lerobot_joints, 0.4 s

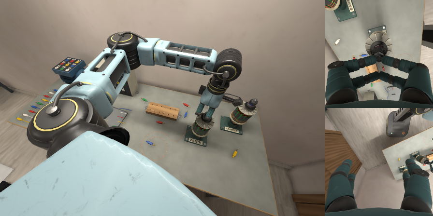R joints 24 144 4 91 -33 115 95, 273 -388 589, 0 0 -100, 0 100 0, 112, tips 19 -66 131, 19 66 131, -19 66 131, -19 -66 131. L joints 89 39 -88 109 -90 92 -99, 432 106 231, 0 -1 -100, -98 -19 0, 7, tips 19 12 108, 19 -12 108, -19 -6 107, -19 6 108. Torso joints 774. Base. Head 42 54. Camera 107 49 645, 43 39 -81, 67 -74 0
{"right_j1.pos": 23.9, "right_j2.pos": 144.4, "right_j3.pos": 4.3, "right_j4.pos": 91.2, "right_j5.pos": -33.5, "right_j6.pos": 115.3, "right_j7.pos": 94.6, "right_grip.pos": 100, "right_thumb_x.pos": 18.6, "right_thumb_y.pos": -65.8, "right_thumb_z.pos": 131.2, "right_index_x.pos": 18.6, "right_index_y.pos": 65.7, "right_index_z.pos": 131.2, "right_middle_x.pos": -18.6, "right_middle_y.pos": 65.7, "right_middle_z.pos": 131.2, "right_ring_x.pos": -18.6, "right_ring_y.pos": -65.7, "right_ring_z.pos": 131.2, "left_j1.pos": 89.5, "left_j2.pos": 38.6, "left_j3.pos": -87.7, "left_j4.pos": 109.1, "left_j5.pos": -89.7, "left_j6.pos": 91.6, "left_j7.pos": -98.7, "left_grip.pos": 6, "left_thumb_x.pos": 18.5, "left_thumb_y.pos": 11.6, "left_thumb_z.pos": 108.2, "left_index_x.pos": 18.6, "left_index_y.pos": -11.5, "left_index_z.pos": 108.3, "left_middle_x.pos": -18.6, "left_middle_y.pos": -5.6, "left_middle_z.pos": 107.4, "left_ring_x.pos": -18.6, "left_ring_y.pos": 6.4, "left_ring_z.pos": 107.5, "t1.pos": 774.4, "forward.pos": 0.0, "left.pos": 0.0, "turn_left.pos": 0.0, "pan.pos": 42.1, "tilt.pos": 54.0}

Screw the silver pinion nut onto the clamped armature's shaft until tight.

{"right_j1.pos": 23.9, "right_j2.pos": 144.5, "right_j3.pos": 4.3, "right_j4.pos": 91.1, "right_j5.pos": -33.5, "right_j6.pos": 115.3, "right_j7.pos": 94.6, "right_grip.pos": 100, "right_thumb_x.pos": 18.6, "right_thumb_y.pos": -65.8, "right_thumb_z.pos": 131.2, "right_index_x.pos": 18.6, "right_index_y.pos": 65.7, "right_index_z.pos": 131.2, "right_middle_x.pos": -18.6, "right_middle_y.pos": 65.7, "right_middle_z.pos": 131.2, "right_ring_x.pos": -18.6, "right_ring_y.pos": -65.7, "right_ring_z.pos": 131.2, "left_j1.pos": 89.1, "left_j2.pos": 36.8, "left_j3.pos": -87.4, "left_j4.pos": 105.4, "left_j5.pos": -89.9, "left_j6.pos": 92.4, "left_j7.pos": -139.2, "left_grip.pos": 0, "left_thumb_x.pos": 18.5, "left_thumb_y.pos": 10.7, "left_thumb_z.pos": 107.3, "left_index_x.pos": 18.6, "left_index_y.pos": -9.4, "left_index_z.pos": 107.2, "left_middle_x.pos": -18.6, "left_middle_y.pos": -4.6, "left_middle_z.pos": 106.3, "left_ring_x.pos": -18.6, "left_ring_y.pos": 5.4, "left_ring_z.pos": 106.5, "t1.pos": 774.2, "forward.pos": -0.1, "left.pos": -0.1, "turn_left.pos": 0.0, "pan.pos": 42.0, "tilt.pos": 54.0}
